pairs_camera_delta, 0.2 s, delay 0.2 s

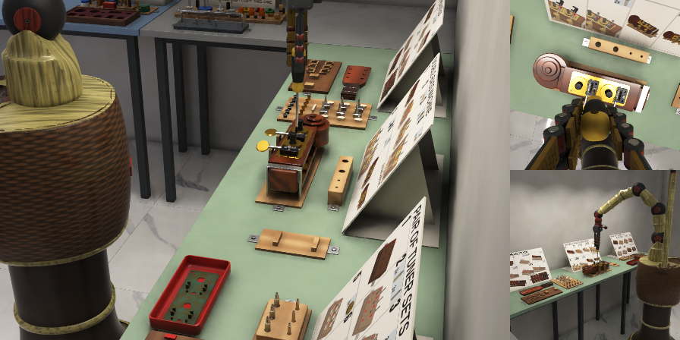R 95 -242 1519, 2 88 47, 4 47 -88, 31. Camera 779, 0 -88 -47

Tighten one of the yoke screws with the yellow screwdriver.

position x=+0 y=+0 z=+1 rotation rx=-0.3 ry=-47.7 rz=-25.2 grip=-9
